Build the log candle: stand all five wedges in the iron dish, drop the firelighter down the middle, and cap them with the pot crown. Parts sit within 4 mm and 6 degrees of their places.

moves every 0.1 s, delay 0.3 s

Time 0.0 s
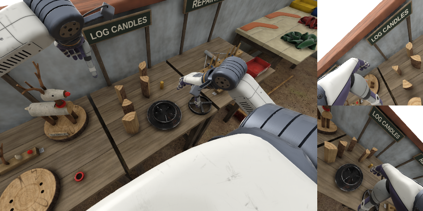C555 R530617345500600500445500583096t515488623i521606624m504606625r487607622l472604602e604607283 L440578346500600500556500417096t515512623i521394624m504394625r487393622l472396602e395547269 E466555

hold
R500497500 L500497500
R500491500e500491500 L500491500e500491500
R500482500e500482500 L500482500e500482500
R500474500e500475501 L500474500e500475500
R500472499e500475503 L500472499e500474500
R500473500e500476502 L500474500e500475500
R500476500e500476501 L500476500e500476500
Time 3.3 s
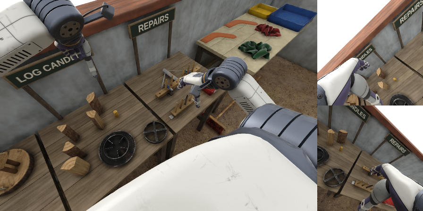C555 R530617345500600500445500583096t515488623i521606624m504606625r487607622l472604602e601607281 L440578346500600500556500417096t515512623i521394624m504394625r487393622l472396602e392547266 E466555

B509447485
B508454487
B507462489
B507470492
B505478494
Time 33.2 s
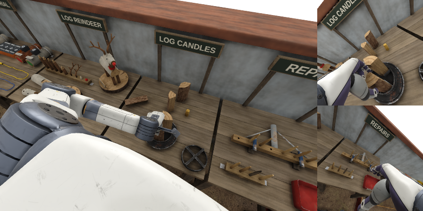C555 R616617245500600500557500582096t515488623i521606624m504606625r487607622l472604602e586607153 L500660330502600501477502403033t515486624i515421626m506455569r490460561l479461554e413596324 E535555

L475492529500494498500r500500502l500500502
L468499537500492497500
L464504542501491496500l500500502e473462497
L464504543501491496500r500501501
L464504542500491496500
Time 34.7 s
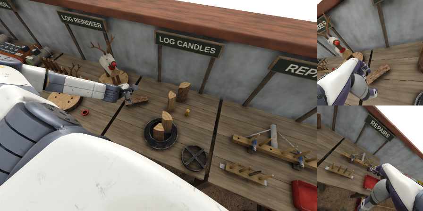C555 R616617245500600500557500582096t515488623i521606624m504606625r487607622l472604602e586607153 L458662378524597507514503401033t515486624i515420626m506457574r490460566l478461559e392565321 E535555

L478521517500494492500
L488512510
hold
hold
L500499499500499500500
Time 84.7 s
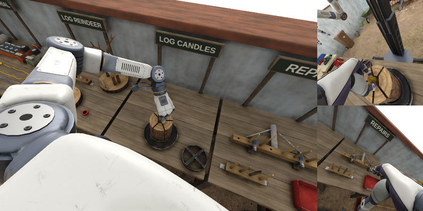C555 R616617245500600500557500582096t515488623i521606624m504606625r487607622l472604602e586607153 L502654339500600500461500592009t515470624i515437625m507455563r490458556l478458551e427569345 E535555

L500500500
Lt500495499i501506499
Lt500501500i500501500
Lt500502500i500498500
Lt500504500i500496500
Lt500506500i500492500m500500502r500501502l500501501
Lt500505500m500503504r500503503l501503503
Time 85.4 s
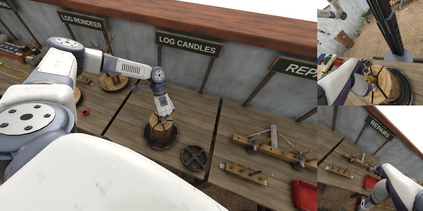C555 R616617245500600500557500582096t515488623i521606624m504606625r487607622l472604602e586607153 L502655339500600500461500592011t515472624i515436626m507455563r490458556l478458551e427570345 E535555

Li500497499m500502508r500501506l501502505
Lm500501507r500500504
L502495498500501500500t500501500i500499500m500499506r500501503l500500502
L506487495500503500500i500499500r500500502l500500502
L514485487500507499500t500503500i500497500r500500502e511495505
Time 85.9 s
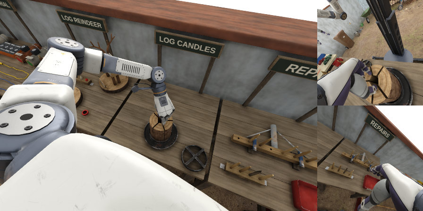C555 R616617245500600500557500582096t515488623i521606624m504606625r487607622l472604602e586607153 L502655339500600500461500592020t515477624i515429625m507458569r490460561l479461555e427570345 E535555

L525491477500512500500m500500501r500500502e524499508
L533498469500516500500t500505500i500496500r500500502l501500502e538504510
L538501466500518500500r500500502
L535501469500517500500t500504500i500497500l500500502
L529501473500514500500i500498500l500500501
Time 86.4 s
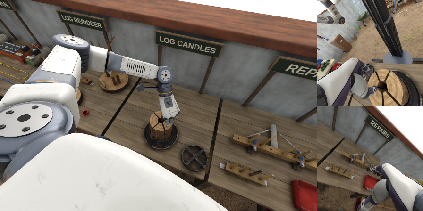C555 R616617245500600500557500582096t515488623i521606624m504606625r487607622l472604602e586607154 L509650333500600500472500596024t515480624i515426625m507457574r490460564l478461557e431569347 E535555

L519501482500510500500
L508500491
hold
hold
hold
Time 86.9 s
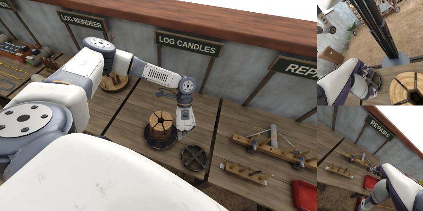C555 R616617245500600500557500582096t515488623i521606624m504606625r487607622l472604602e586607154 L523651320500600500495500600030t515485624i515422625m507457574r490460566l479461560e450572349 E535555

hold
Lt500503501i501495501m499500505
Lt500511502i503489502m499495523
Lt500520501i505480501m498471544
Lt501521499i506481499m499448543
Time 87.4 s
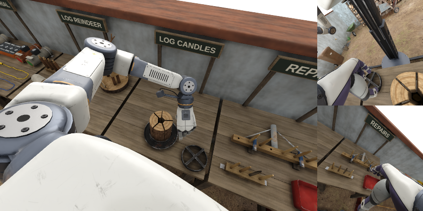C555 R616617245500600500557500582096t515488623i521606624m504606625r487607622l472604602e586607153 L523651320500600500495500600031t515485624i515422625m506457574r490460566l479461560e451573349 E535555

Lt501516497i506486498m500450525
Lt500508498i504493498m503469506
Lm502483500
hold
L503501498t500495502i500506501m500507500
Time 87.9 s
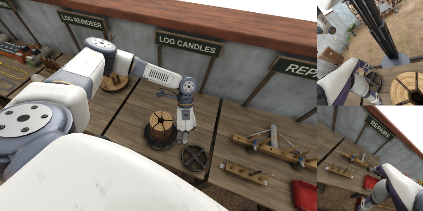C555 R616617245500600500557500582096t515488623i521606624m504606625r487607622l472604602e586607153 L523651320500600500495500600094t515510624i523397625m505405626r490460566l479461560e451573349 E535555

L515507490500502500500t500489502i500512501
L530515480500505500500t500489501i500511500m500511499e537510497
L539529473500507500500t500489500i500506499m500511500
L540543473500508500500i500508499m500512500
L535554475500508500500i500511500m500512500
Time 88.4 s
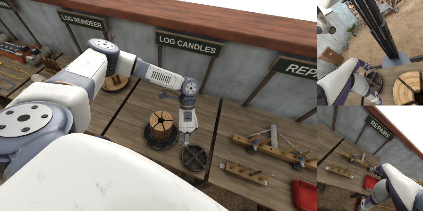C555 R616617245500600500557500582096t515488623i521606624m504606625r487607622l472604602e586607153 L527652318500600500497500600086t515506625i524405627m506404626r490460566l479461560e453573349 E535555

L530556478500508500500t500497499i500511500m500505500e547535472
L522550483501507499500t500491500i500505500m500505500e539528473
L517541487501506499500t500490500i500503500e530523476
L509524494t500501500m500501500e516514485
L504510497t500498499i500505499m500503499r500500499l500500499e506506494
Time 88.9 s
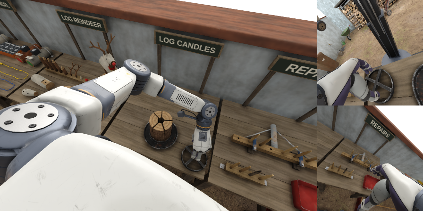C555 R616617245500600500557500582096t515488623i521606624m504606625r487607622l472604602e586607153 L543675306499600499510501600061t515495625i524420626m506419625r490460566l479461560e477587341 E535555

Lt500500499i500501500m500501500r500499500l501500500
Lt500494500i500502500m500503500r500500499l500500499
Lt500497500i500498500m500499500r500500501l500500501
hold
L500501500i500501500m501500500
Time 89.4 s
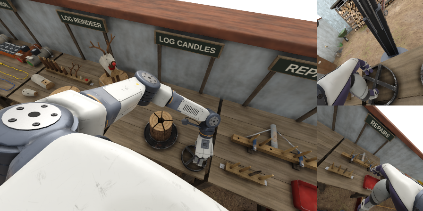C555 R616617245500600500557500582096t515488623i521606624m504606625r487607622l472604602e586607153 L547683304500600500514500599050t515488624i524423625m506423625r490460566l479461559e486594334 E535555

L500508500t500496500i500503500m500503500r500500499l500500499
L500515500r500500499l501500500
L500519500t500493500i500502500l500500499
L500518499t500496500i500504500m500504500l500500501
L501512499t500496500i500505500m500504500
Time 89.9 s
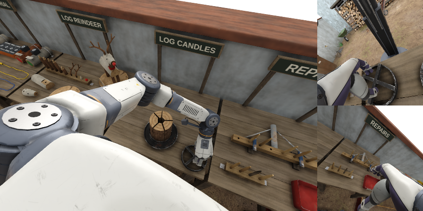C555 R616617245500600500557500582096t515488623i521606624m504606625r487607622l472604602e586607153 L547685304500600500514500599044t515483624i524424625m506424625r490460566l478461559e486594334 E535555

Lt500496500i500499500m500504500
L500501501m500499500
Lt500496500m500499500
Lt500496500l500500499
Lt500496500
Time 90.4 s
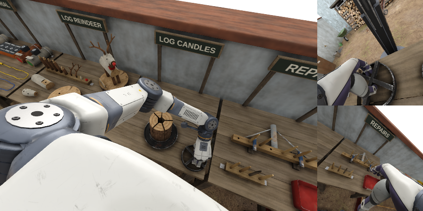C555 R616617245500600500557500582096t515488623i521606624m504606625r487607622l472604602e586607154 L547691303500600500514500599034t515477624i524427625m506428625r490460566l478461560e487598330 E535555

Lt499496500
Lt499496500r500500501
Lt500500499
Lt501491497i499505499m500505498r500500499l501500499
Lt502487496i499507499m500507498r500500497l501499497
hold
Lt502486496i500506499m499508498r500500497l501500497
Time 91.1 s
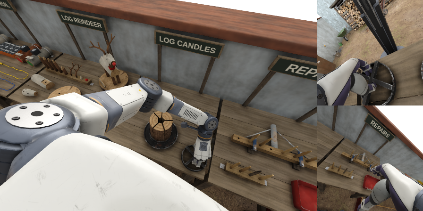C555 R616617245500600500557500582096t515488623i521606624m504606625r487607622l472604602e586607153 L547691304500600500514500599031t515471624i524425625m506427625r490460566l478461559e487598330 E535555

Lt502483495i500507499m499509498r500500497l500500498
L500501500t502481494i500507499m499510497r500500497l500500498
Lt503478492i500509498m499511496r500500497l500500498
Lt503476491i499510498m499512496r500500497l500499498
L500498500t503473489i499512497m499514495l500499498
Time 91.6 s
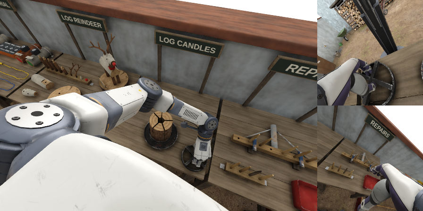C555 R616617245500600500557500582096t515488623i521606624m504606625r487607622l472604602e586607153 L547691304500600500514500599026t515469624i523428625m507429625r490460562l479460555e487598330 E535555

L499484500500501500500t503474489r500499498l500499498
L498466501500503500500e494479518
L495447505500509500500l500499499e493468524
L491437507500516500500r499499499e494463525
L488433509499520500500e495461523
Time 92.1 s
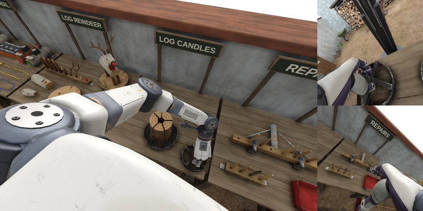C555 R616617245500600500557500582096t515488623i521606624m504606625r487607622l472604602e586607153 L546690303500600500514500599024t515468623i523429625m507429625r491460558l479459552e487598331 E535555

L487433511499522500500
L481438516500523501500r500498499
L473445522500525501500
L463459530500525501500e479469516
L455474536500525501500e473475514
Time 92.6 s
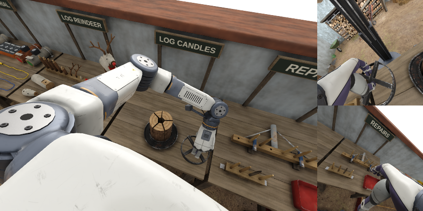C555 R616617245500600500557500582096t515488623i521606624m504606625r487607622l472604602e586607153 L542662307501600500538500592024t515468623i522429625m507429625r490459557l478458551e483581342 E535555

L450487540500524501500e467481512
L449496541500523501500e463485510
L449501541500522500500e463487508
L452504539500520501500e466491505
L461509532500518501500e474494503
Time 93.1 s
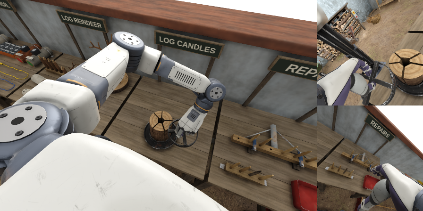C555 R616617245500600500557500582096t515488623i521606624m504606625r487607622l472604602e585608153 L525644321500600500572499569024t515468623i522429625m507429625r490457556l478458551e472567349 E535555

L471513523500514501500e484498501
L485510512500508500500
L495503505
hold
hold
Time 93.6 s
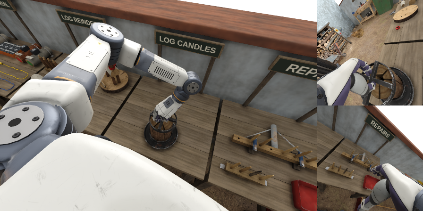C555 R616617244500600500557500582096t515488623i521606624m504606625r487607622l472604602e586607153 L504648338500600500590500543024t516468623i522429625m507429625r490457556l478458551e458563351 E535555

hold
hold
L500499500
L500501499500501501500t502475490i500512497
L500503499500502501500
L500504499500503501500
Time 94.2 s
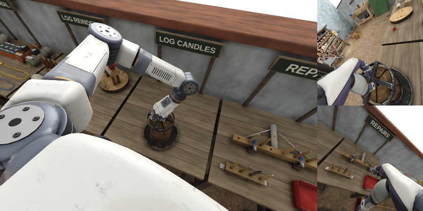C555 R616617245500600500557500582096t515488623i521606624m504606625r487607622l472604602e586607153 L502649339500600500591500541024t516468623i522429625m507429625r490457556l478458551e456563351 E535555

L501505499
L501505499
L500505499
L500504500
L500504500
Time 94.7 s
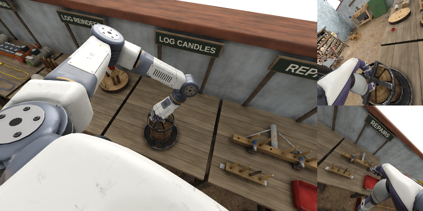C555 R616617245500600500557500582096t515488623i521606624m504606625r487607622l472604602e586607153 L502651339499600500593501538024t515468623i523429625m507429625r490457556l478458551e458565351 E535555

L500504500
L500504499
L500503499
hold
hold
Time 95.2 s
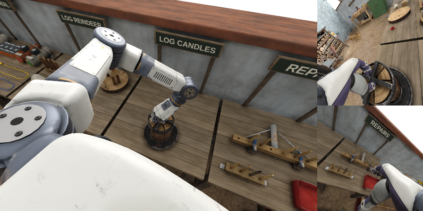C555 R616617245500600500557500582096t515488623i521606624m504606625r487607622l472604602e586607153 L502654339499600500593501538024t515468623i523429625m507429625r490457556l478458551e459566351 E535555

L500498500
hold
hold
Lt501475490
L500500500t500482494i500508498m499510497
Lt500495498i500502499m500503499
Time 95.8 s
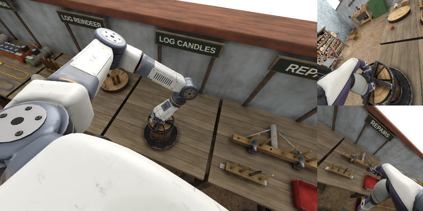C555 R616617245500600500557500582096t515488623i521606624m504606625r487607622l472604602e586607153 L502655339499600500593501538024t515468623i523429625m507429625r490457556l478458551e459567351 E535555

Lt500501500i500499500m500499500
Lt500503500i500497500m500497500
Lt500504500i500496500m500496500
hold
hold
Lt500506500i501502500m500502500r500502504l501502502
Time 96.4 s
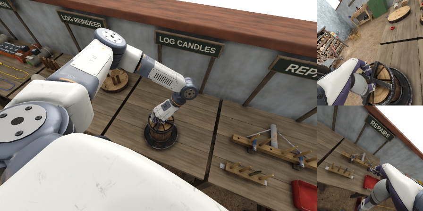C555 R616617245500600500557500582096t515488623i521606624m504606625r487607622l472604602e586607154 L502655339499600500593501538029t515470624i522427625m507427625r490457556l478458551e459567351 E535555

L500497500t500506500r500501503l500501503
L500486500t500506501i501502501r500502506l500502506
L498472498500500499500t500507501i500497501m499497501r500501505
L495461493m499496500r500500504l500500503
R500500500 L490456486t500507500i500494500m500493500r500500502l501500502
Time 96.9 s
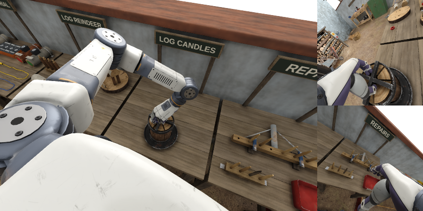C555 R616617245500600500557500582096t515488623i521606624m504606625r487607622l472604602e586607153 L502654339499600500593501538037t515478624i523426625m507426625r490458559l478460554e459567351 E535555

L485457478t500507500i500493500m500493500r500500502e481478502
L483463474e481480501
L484471475t500507500i500494500m500494500r500500502l500500501
L488478481
L493488489
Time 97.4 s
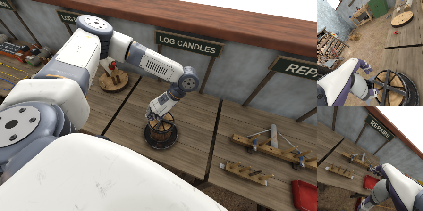C555 R616617245500600500557500582096t515488623i521606624m504606625r487607622l472604602e586607154 L498635333500600500593500538055t515488624i523418626m506418625r490459565l479461559e451558352 E535555

hold
L500500500
hold
hold
hold
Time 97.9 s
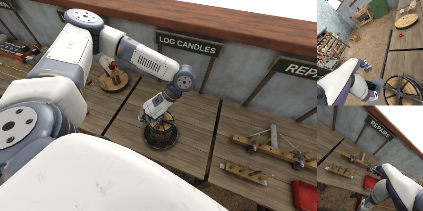C555 R616617245500600500557500582096t515488623i521606624m504606625r487607622l472604602e586608154 L494628326500600500593500538065t515493624i524414626m506414625r490459566l479461559e446554352 E535555

hold
hold
hold
hold
hold
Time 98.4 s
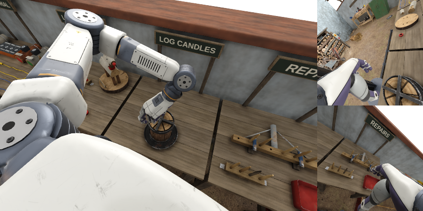C555 R616617245500600500557500582096t515488623i521606624m504606625r487607622l472604602e586608154 L494628326500600500593500538065t515493624i524414626m506414625r490459566l479461559e446554352 E535555

hold
hold
hold
hold
hold
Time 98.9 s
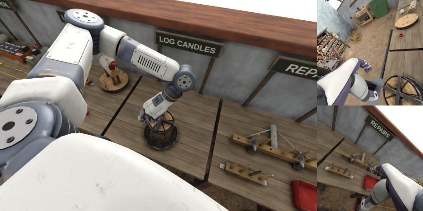C555 R616617245500600500557500582096t515488623i521606624m504606625r487607622l472604602e586607153 L494628326500600500593500538065t515493624i524414626m506414625r490459566l479461559e446554352 E535555

done
